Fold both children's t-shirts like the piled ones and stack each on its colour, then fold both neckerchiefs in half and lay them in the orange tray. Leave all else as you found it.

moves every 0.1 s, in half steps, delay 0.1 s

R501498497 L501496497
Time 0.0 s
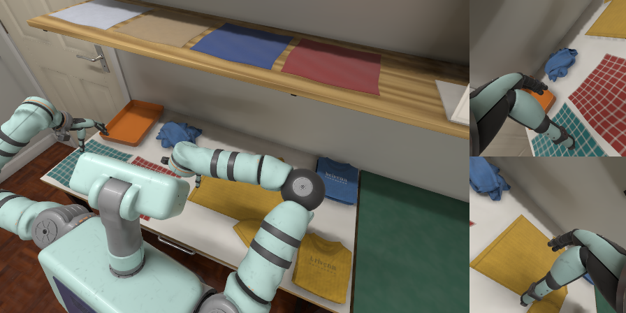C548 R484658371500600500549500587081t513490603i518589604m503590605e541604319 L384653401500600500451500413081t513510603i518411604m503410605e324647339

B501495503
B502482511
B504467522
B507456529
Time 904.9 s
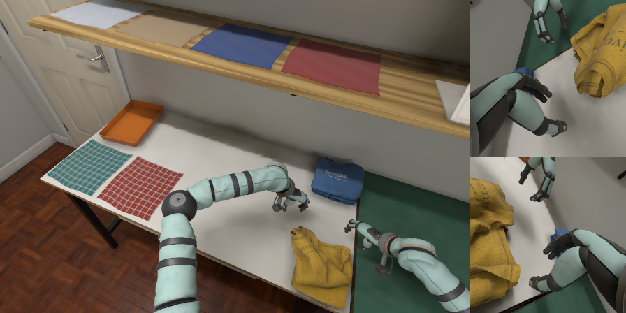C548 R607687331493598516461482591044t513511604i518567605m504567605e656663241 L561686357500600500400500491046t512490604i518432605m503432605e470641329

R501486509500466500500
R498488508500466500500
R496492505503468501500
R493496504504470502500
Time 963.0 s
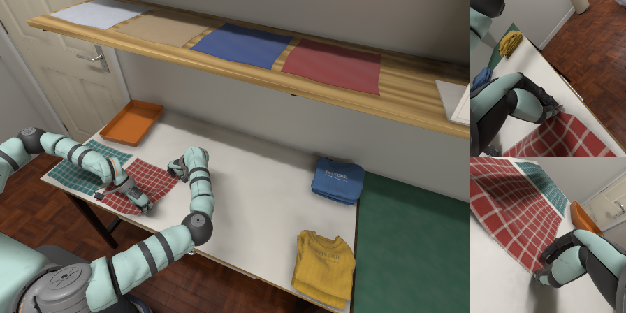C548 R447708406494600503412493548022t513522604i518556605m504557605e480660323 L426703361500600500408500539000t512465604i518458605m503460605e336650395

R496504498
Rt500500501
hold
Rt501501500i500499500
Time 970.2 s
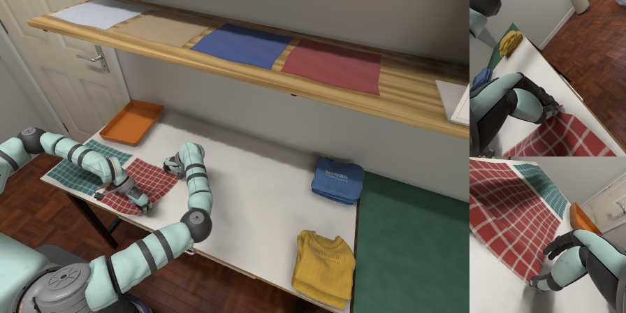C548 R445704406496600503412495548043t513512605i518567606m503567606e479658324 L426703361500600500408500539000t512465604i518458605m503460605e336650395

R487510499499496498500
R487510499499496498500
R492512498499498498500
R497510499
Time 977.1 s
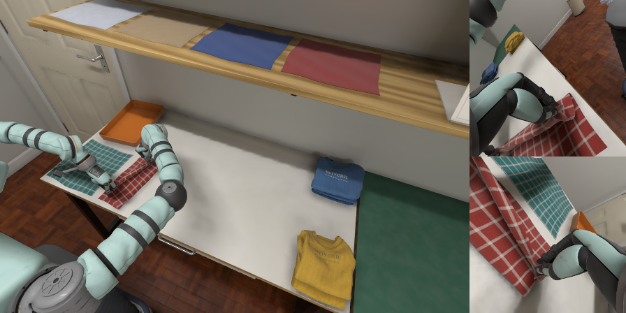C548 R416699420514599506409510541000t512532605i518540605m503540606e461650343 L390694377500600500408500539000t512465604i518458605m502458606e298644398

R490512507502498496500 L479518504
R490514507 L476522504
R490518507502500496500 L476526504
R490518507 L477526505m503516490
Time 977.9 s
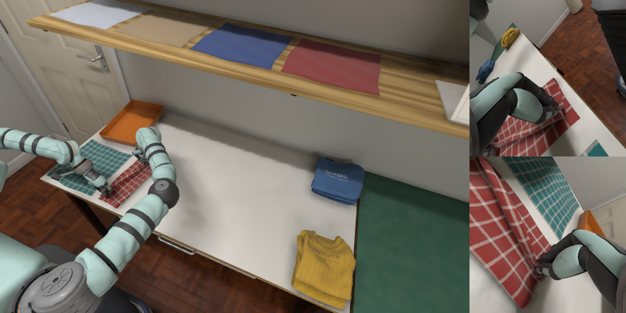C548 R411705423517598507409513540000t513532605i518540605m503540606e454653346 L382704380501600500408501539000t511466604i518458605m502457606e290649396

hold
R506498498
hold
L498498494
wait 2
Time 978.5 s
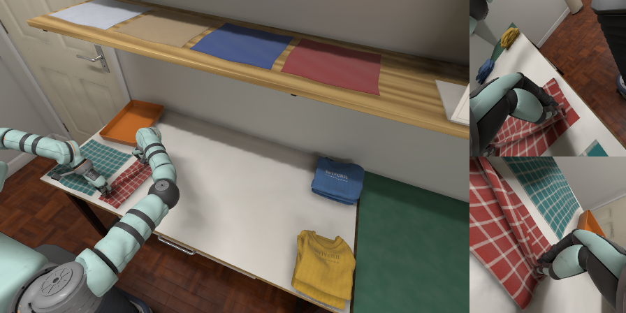C548 R411705423517598507409513540000t513532605i519540605m503540606e454653346 L382704380500600500408500539000t511466604i518459605m502457606e290649396

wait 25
R511490495 L508488490
R516482492i495473482 L516478485
R520480490 L521474484
R520480490 L521474484
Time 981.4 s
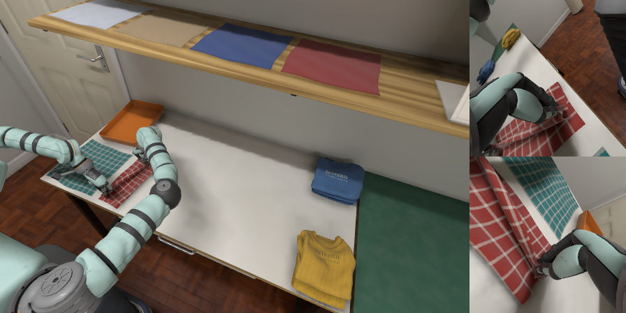C548 R413703422517598507409513540000t513532605i518540605m503540606e456652345 L385701379500600500408500539000t511466604i518459605m502457606e292648396

R517482489500500500500 L519474485
R518482491 L520474487
R518480491 L522474486
R518480488 L525474484
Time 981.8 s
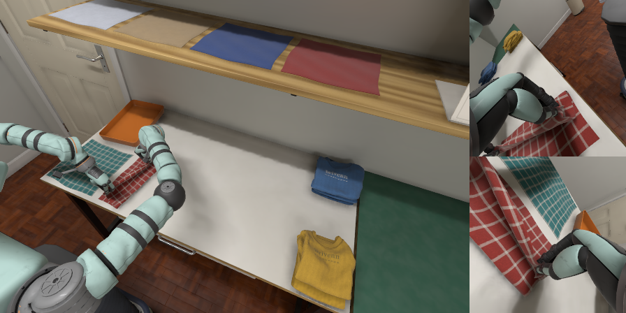C548 R417699420517598507409513540000t513532605i518540605m503540606e460650343 L390695377500600500408500539000t511466604i518459605m502457606e297644397

R518480488 L526474485
R520480490 L526474485
R517480489 L526472485
R517482489 L525474486
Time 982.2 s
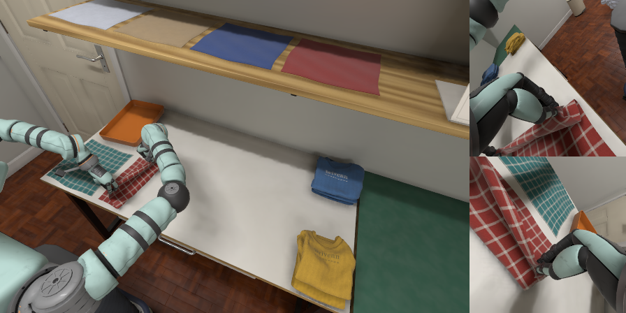C548 R420696418517598507409513540000t513532605i518540605m503540606e463648341 L395690374500600500408500539000t511466604i518459605m502458606e302642398

R517488489 L523484487
R514494488 L522494486
R515496490 L521498489
R513496491 L521498489
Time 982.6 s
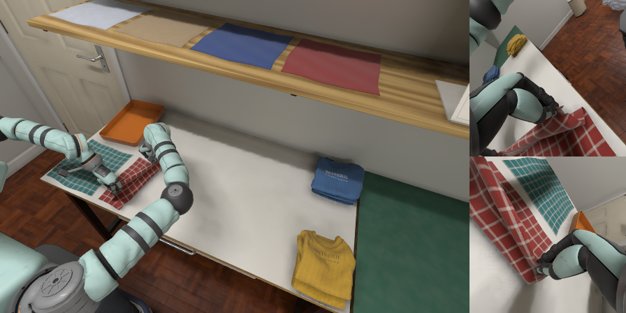C548 R423694416517598507409513540000t513532605i518540605m503540606e466647339 L400688372500600500408500539000t511466604i518459605m503458606e308640398

R512500490 L521504489
R514506488 L520510487
R514508488 L520512490
R512508490 L518510491
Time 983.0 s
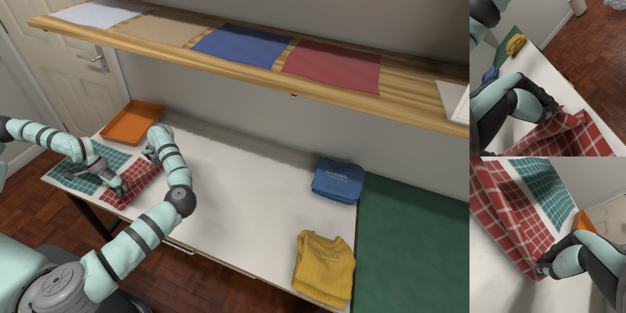C548 R426695414517598507409513540000t513532605i518540605m503540606e468648337 L405690370500600499408500539000t511466604i518459605m503458606e313641399

R507504493 L510506493
hold
hold
L498496497
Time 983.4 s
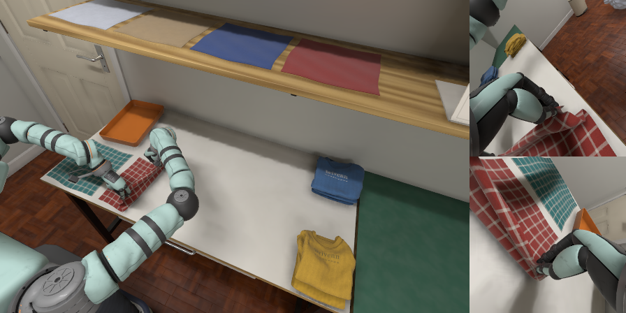C548 R428697413517598507409513540000t513532605i518540605m503540606e470649336 L407691369500600500408500539000t511465603i518459605m503458606e316642399

hold
hold
hold
R494500502 L491500501
R489502505 L483504504
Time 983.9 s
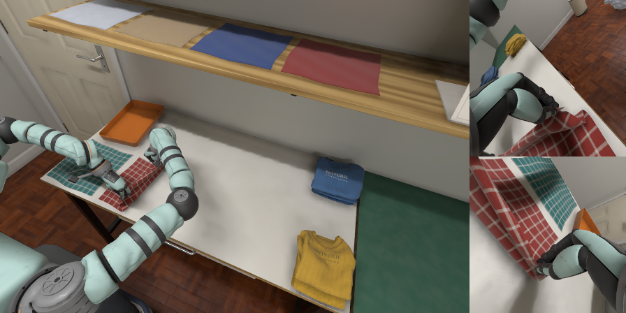C548 R428697414517598507409513540000t513532605i518540605m503540606e470649336 L407691369500600500408500539000t511465603i518459605m503458606e316642399

R486502507 L482506505
R486502507 L482506505t508465477
R487502506 L483504504
R489502505 L483504504
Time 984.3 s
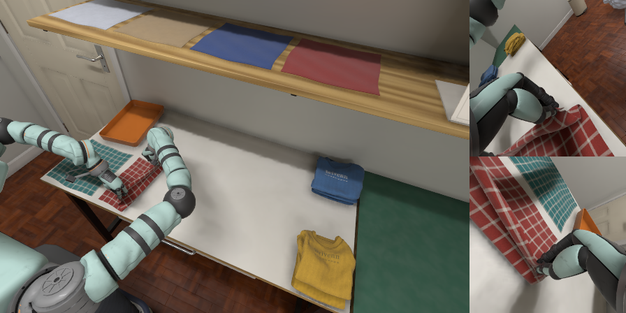C548 R424698416517598507409513540000t513532605i518540605m503540606e467650338 L403693371500600500408500539000t510464603i518459605m503458606e311644399

R486504504 L483504504
R487504506 L482506505
R490504507 L482508502
R489506505e486502512 L482510502
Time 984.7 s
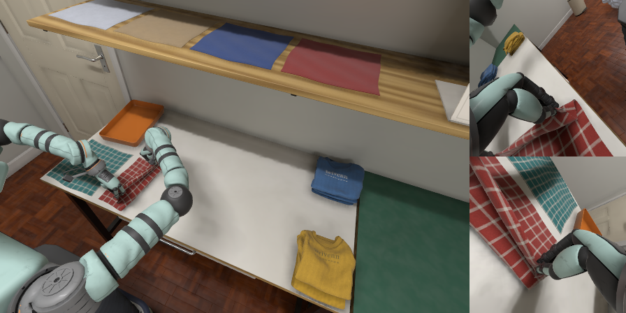C548 R422699417517598507409513540000t513532605i518540605m503540606e465650339 L399695373500600500408500539000t510464603i518459605m503458606e308645399

R489508505 L483512504
R492508505 L483512504
R492508505 L484510501
R490508507 L484512501
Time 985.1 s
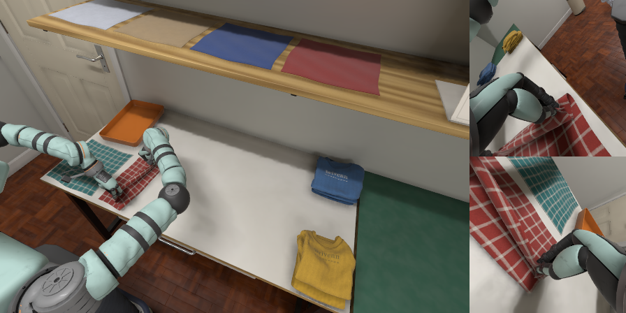C548 R420702419517598507409513540000t513532605i518540605m503540606e463651341 L396698374500600500408500539000t510464603i518459605m502458606e304647398

R492508505 L482512502
R493508504 L484510501
R497504502 L490506499
hold
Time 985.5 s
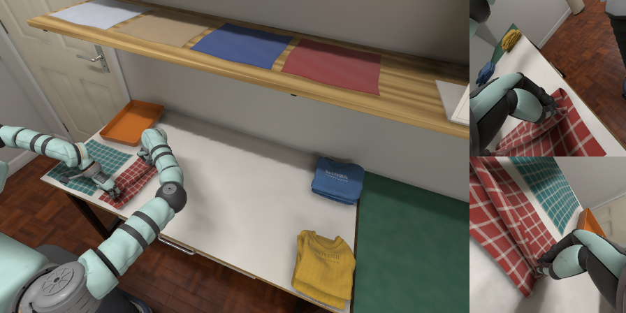C548 R417704420517598507409513540000t513532605i518540605m503540606e460652343 L393701375500600500408500539000t510464603i518459605m502458606e300649398

hold
hold
R505494497 L505492492
R508490495 L512486490
R510488493 L515482490
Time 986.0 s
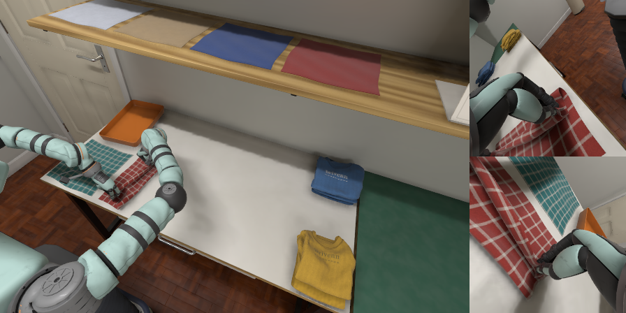C548 R417704420517598507409513540000t513532605i518540605m503540606e460652343 L393701375500600500408500539000t510464603i518459605m502458606e301648398

R509490492 L516482487
R509490492 L516484487
R509490492 L515484490
R507488493 L515482490
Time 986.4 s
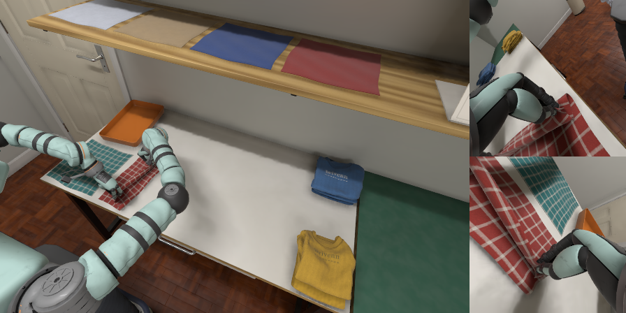C548 R419702419517598507409513540000t513532605i518540605m503540606e462651341 L397698374500600500408500539000t510464603i518459605m502458606e305647398

R506488491 L517482489
R509490492 L518484488e522488500
R511490491 L520486487
R512490490 L520486487
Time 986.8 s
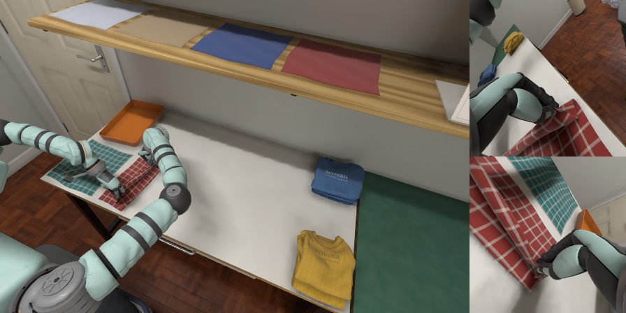C548 R421700417517598507409513540000t513532605i518540605m503540606e464650340 L401695372500600500408500539000t510464603i518459605m502458606e310644399

R512492490 L521486489
R511490491 L523486487
R509492492 L520488490
R501498497 L504500495
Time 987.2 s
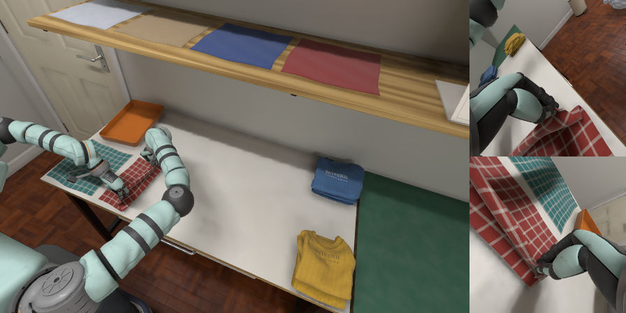C548 R423699416517598507409513540000t513532605i518540605m503540606e466649338 L405693370500600499408500539000t510464603i518459605m502458606e314643399

R491502504 L491510501
R486506507 L483514504
R487506506 L483514504
R487506506 L485514503
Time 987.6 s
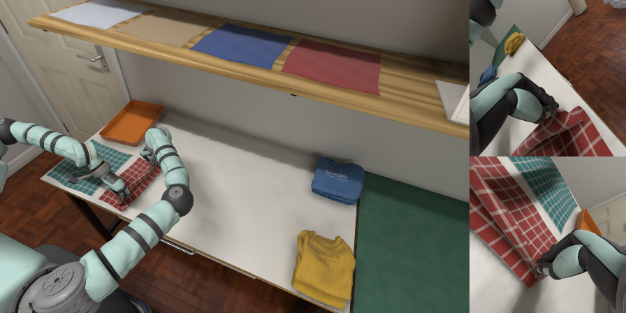C548 R422700417517598507409513540000t513532605i518540605m503540606e465650339 L405695370500600500408500539000t510464603i518459605m502458606e313644399

R487508506 L483514504
R488510508 L483514504
R488508508 L483512504
R488508508 L483512504
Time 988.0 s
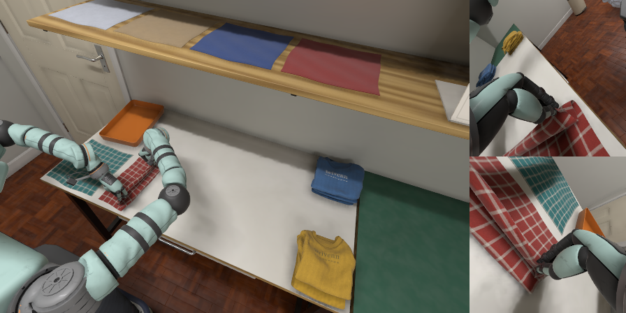C548 R420702418517598507409513540000t513532605i518540605m503540606e462652341 L401698372500600500408500539000t510464603i518459605m502458606e310646399

R490508507 L483512504
R492504503 L490508499
hold
hold
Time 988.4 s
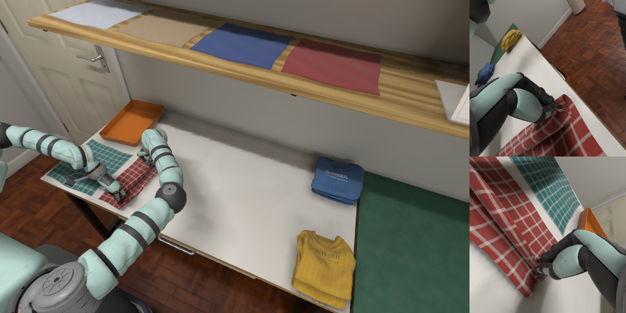C548 R417704420517598507409513540000t513532605i518540605m503540606e460653343 L398701373500600500408500539000t510464603i518459605m502458606e307648399

L499496496
L498496497
R498496501 L493500500
R497498502 L487504502
R495500503 L482506502
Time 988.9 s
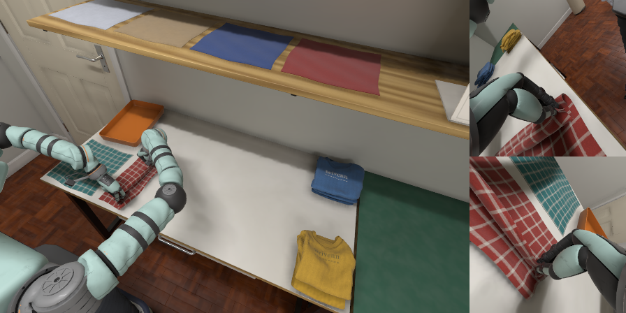C548 R417704420517598507409513540000t513532605i518540605m503540606e459653343 L397702374500600500408500539000t510464603i518459605m502458606e305649398

R494500502 L483506504
R496498501 L485506503
R497498502 L484506501
R497500502 L482506502
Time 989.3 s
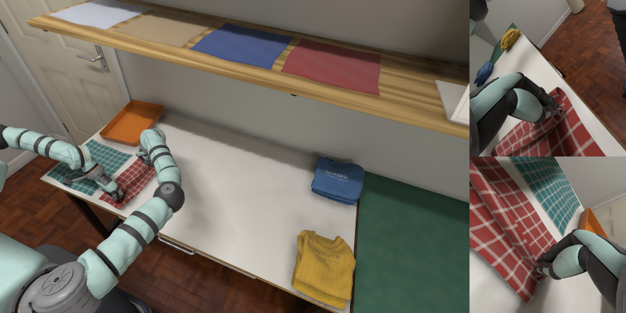C548 R416705421517598507409513540000t513532605i518540605m503540606e458653343 L394704375500600500408500539000t510464603i518459605m502458606e303650398

R495500503 L483506504
R495498503 L483504504
R497498502 L482502502
R497500502 L482500502
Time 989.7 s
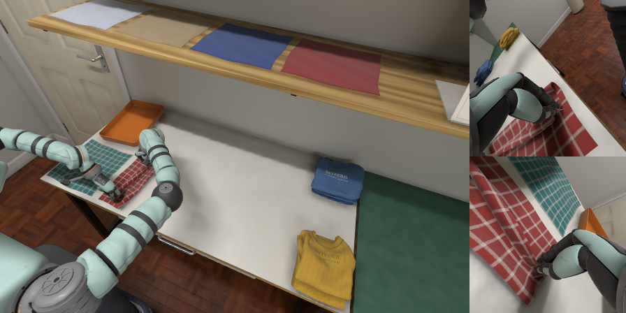C548 R414706422517598507409513540000t513532605i518540605m503540606e457654344 L391706377500600500408500539000t510464603i518459605m502458606e299651398

R497500502 L482500502
R498498504 L482502502
R498498504 L482502502
R498500504 L481502503
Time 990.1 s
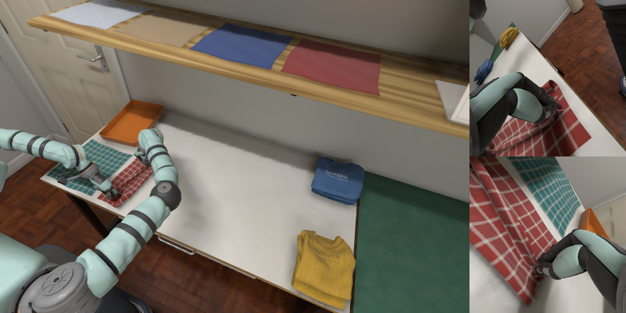C548 R413707422517598507409513540000t513532605i518541605m503540606e455654345 L387706378501600500408501539000t510463603i518459605m502457606e295651397

R498500504 L481502500
hold
hold
L497498495
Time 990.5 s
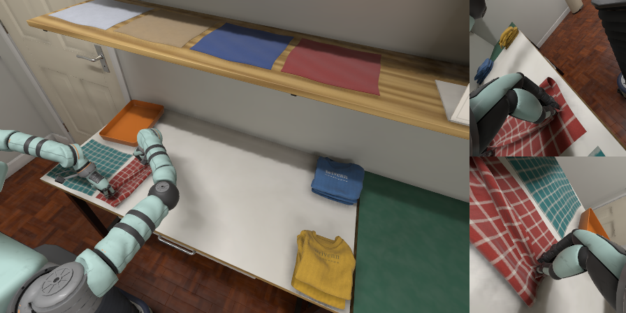C548 R412707423517598507409513540000t513532605i518541605m503540606e454655346 L384707380501600500408501539000t510463603i518459605m502457607e292651396

hold
hold
R501496502 L496498493i496526484
R499496503t505534481i496478487m502490493 L492498495t507473483i497520488m502512492
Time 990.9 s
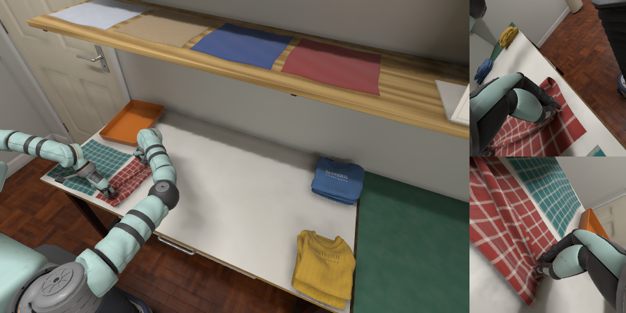C548 R412707423517598507409513540000t513532605i518541605m503540606e454655346 L384707380501600500408500539000t510463603i518459605m502457607e292651396

R498496501t502513494i499499498m501505498 L491498497t504493496i499501498m501498497
R497498502t500491499i500515500m500517500 L492498495t503514501i500484500m501487499
R497498502t500484500i500519501 L492498495t504520502i500479501m500486499
R496496501t499480501i499518499m501517500 L493498500t505522502i499480500m501486499
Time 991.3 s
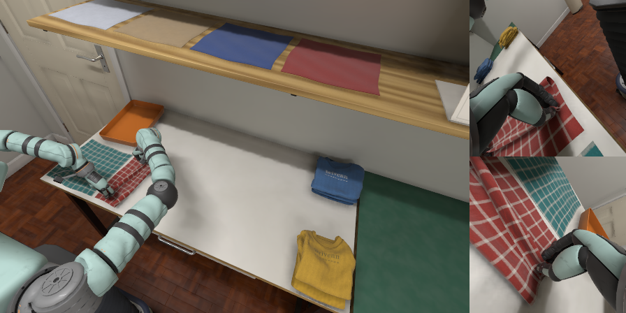C548 R411707424517598507409513540006t513531604i518549605m503550605e453655346 L383707380500600500408500539006t511468603i518451605m503448605e290651396

R494494499t500489501i499509500m501509500 L494498502t501511501i500491500m500493500
R494496499t500497500i499502500m500504500 L494498499t500503501i500498500m500498500
R493496500i500499500 L494496499i500501500
R494496499 L496496501t500499500
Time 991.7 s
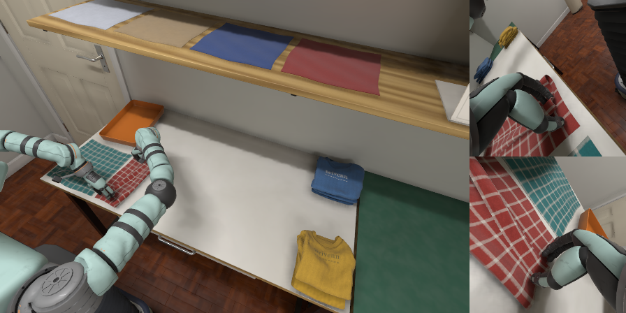C548 R409707425517598507409513540032t513517605i518562606m503561605e451655347 L381707380500600500408500539033t513483605i518438605m503438605e289651395

R496496498 L497498499
L499498498
hold
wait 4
R504498495 L502498496
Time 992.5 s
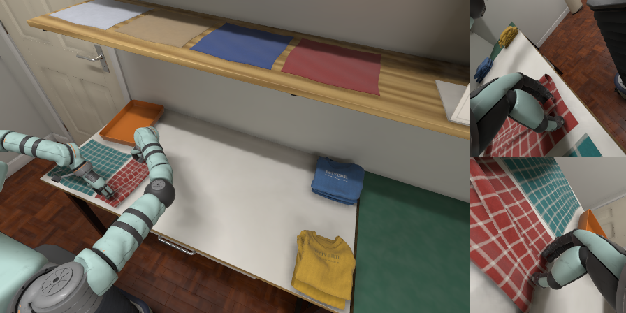C548 R409707425517598507409513540031t513517604i518561605m503561605e451655347 L380707381500600500408500539031t513482604i518439605m503439605e288651395

hold
hold
L501496497
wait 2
R499496496503500508500 L501496497502500503500
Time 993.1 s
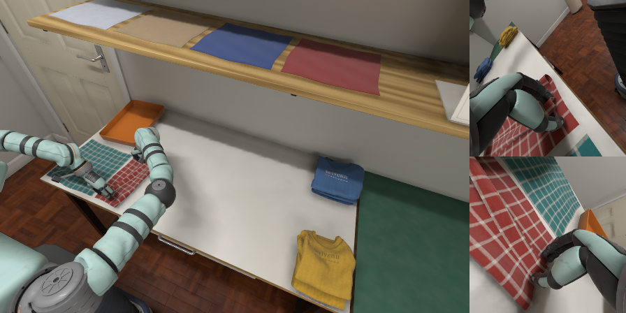C548 R409707425517598507409513540031t513517604i518561605m503561605e451655347 L381707380500600500408500539031t513482604i518439605m503439605e288651395

R501496497507500514500 L501496497505500508500
R504496495509500518500 L502496496505500511500
R504496495508500519500e518516488 L502496496504500509500
R502496496508500519500 L502496496504500509500
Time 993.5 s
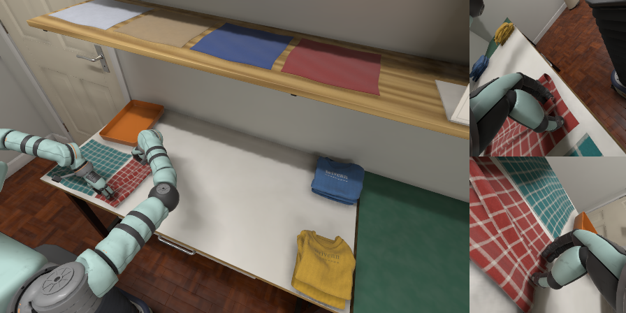C548 R409707425508599511409503540031t513517604i518561605m503561605e455658345 L380707380495600502408495538031t513482604i518439605m503439605e291649396

R499496498506500517500 L498496497504500509500
R493496500504500509500 L493496500
R485498503 L487496502501500502500
R479498504 L484496501
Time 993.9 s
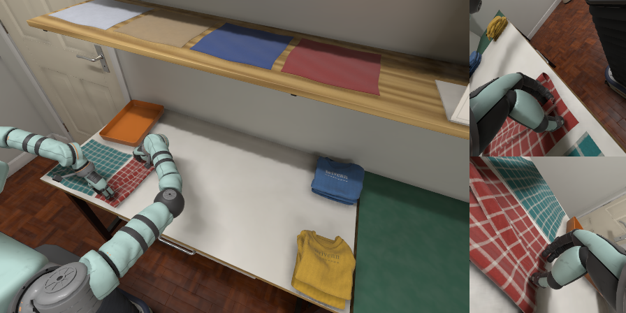C548 R408707425497599515409491540031t513517604i518561605m503561605e456661344 L380707381489599504408488538031t513482604i518439605m503439605e292647396

R479498504 L483498504
R483498504 L485498503
R483498504 L485498503
R482496505501500502500 L486498504
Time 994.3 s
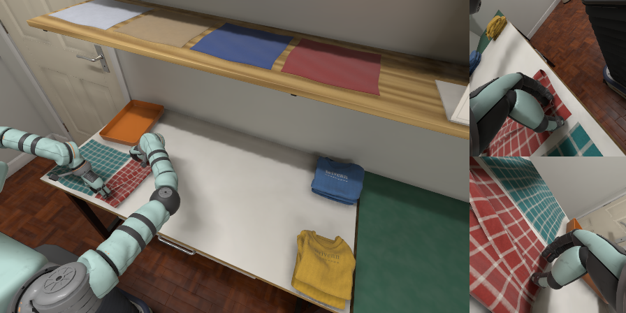C548 R404707427497599515409491540031t513517604i518561605m503561605e454661345 L376707382489599505408488538031t513482604i518439605m503439605e289647395

R483496504 L485498503
R489496502
hold
L501496497
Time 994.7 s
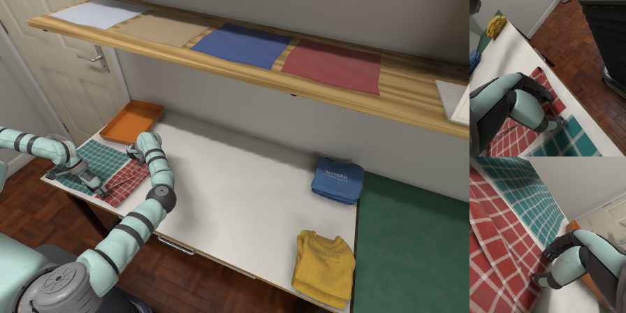C548 R401707428496599516409490540031t513517604i518561605m503561605e451661346 L373707383489599505408488538031t513482604i518439605m503439605e286646394

hold
R501494494
R503486493 L497498499
R506476494 L495498503
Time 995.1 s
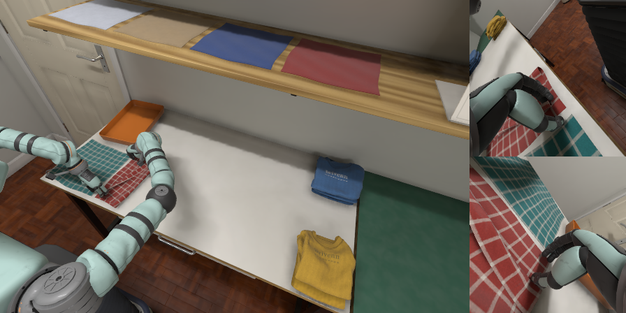C548 R401706428496599516409490540031t513517604i518561605m503561605e451660346 L373707383489599505408488538031t513482604i518439605m503439605e286646394

R508470495 L493498504
R507470493 L492498503
R507472493 L492496503
R512472492 L493496504
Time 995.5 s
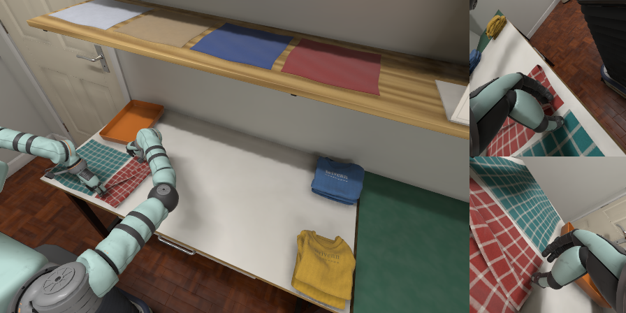C548 R402701427496599516409490540031t513517604i518561605m503561605e453658346 L372707384489599504408488538031t513482604i518439605m503439605e285646394

R526472481 L496498505
R543474467 L498498504
R550474460e550486470 L498496504
R552474459 L499496506
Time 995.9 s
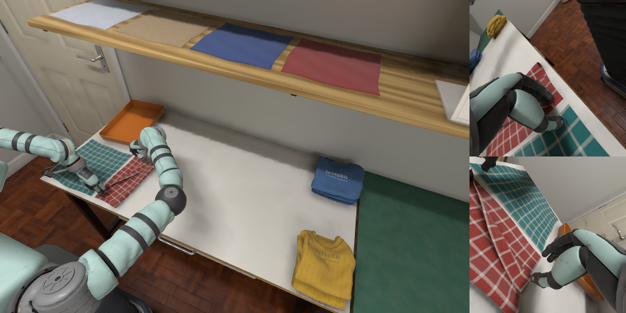C548 R409696423497599516409490540031t513517604i518561605m503561605e460656342 L370707386489599504408488538031t513482604i518439605m503439605e284646393

R550476460 L497496507
R546478465 L496498505
R528484477
hold
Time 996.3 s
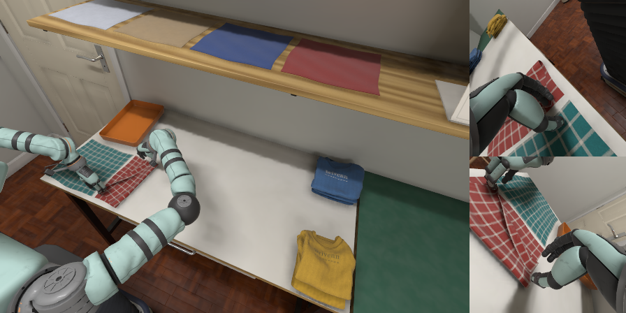C548 R420691415496599516409490540031t513517604i518561605m503561605e471653334 L370707387489599504408488538031t513482604i518439605m503439605e283646393

hold
hold
hold
hold
R477506513501500502500 L502496499
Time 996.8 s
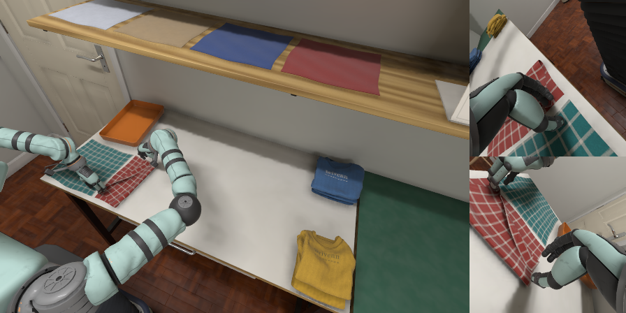C548 R420691415496599516409490540031t513517604i518561605m503561605e472653334 L370707387489599505408488538031t513482604i518439605m503439605e283646393

R455516527502500503500
R446520531502500503500 L501496502
R444520532502500503500 L501494502
R446518531502500503500 L503494501
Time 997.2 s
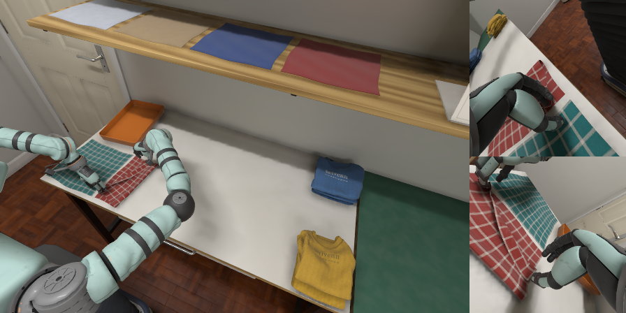C548 R412695420494599516409488540031t513517604i518561605m503561605e465655339 L370707388489599504408488538031t513482604i518439605m503439605e283646393

R449518528502500503500 L503494501
R446518528503500505500
R449518528 L503496501
R464518519504502502500e458508520 L507496503
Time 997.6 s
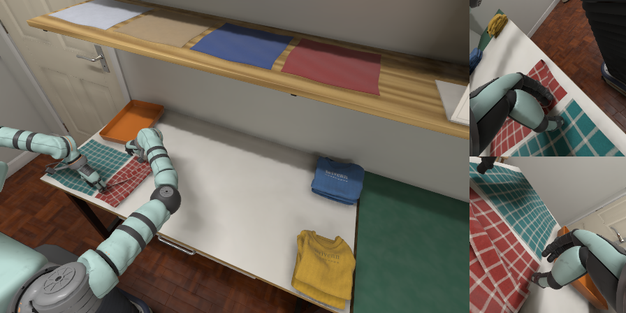C548 R400700427491598517409485540031t513517604i518561605m503561605e453659345 L371706388489599505408488538031t513482604i518439605m503439605e284646393

R479518511 L510498505
R486518507 L513498506
R486516504500500500500 L512498507
R491512501 L508498505
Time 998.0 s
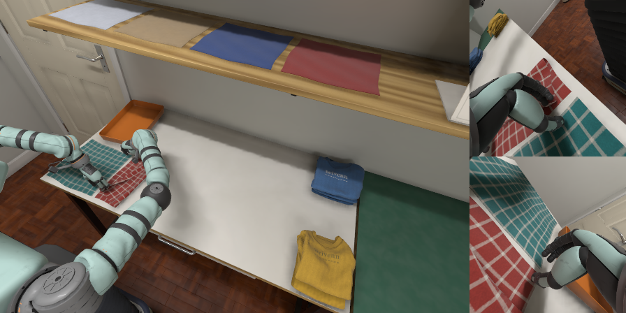C548 R393704432490598518410483540031t513517604i518561605m503561605e446661348 L373706390489599504408488538031t513482604i518439605m503439605e286646394

R497504499 L503500501
R501500497
R501502494 L501500497
R499502496 L502500496
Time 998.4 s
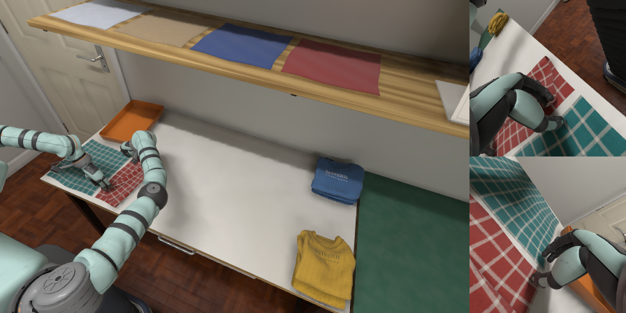C548 R392707432490598518410484540031t513517604i518561605m503561605e444662349 L373707391489599504408488538031t513482604i518439605m503439605e286647395

R501500497 L502500496
R501500497 L501500497
R499502496 L501500497
L499500496
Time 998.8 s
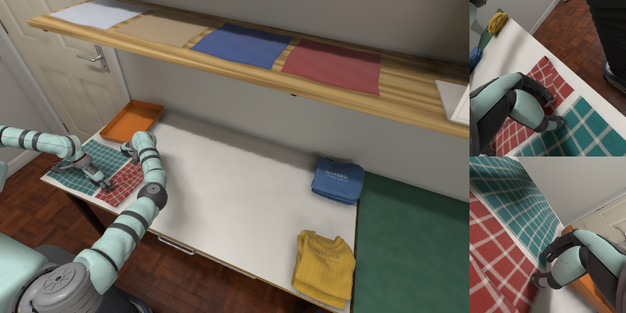C548 R392708432490598518410484540031t513518604i518561605m503561605e443663349 L374708391489599505408488538031t513482604i518439605m503439605e287647395

L499498491e501494502
L497498488
L497498488
L497498488
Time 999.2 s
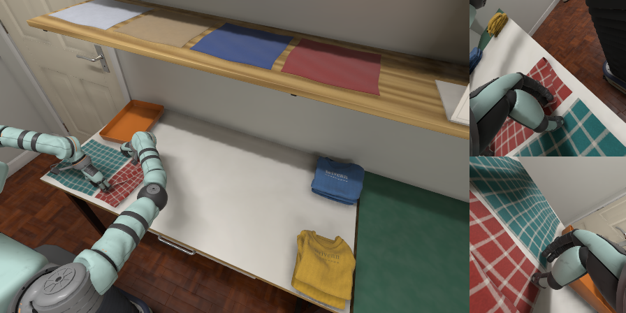C548 R392708432491598518410484540031t512518604i518561605m503561605e444663349 L373708389489599505408488538031t513482604i517439605m503439605e286646395

R501502497 L496498491
L498498494
L499498496i501500501
hold
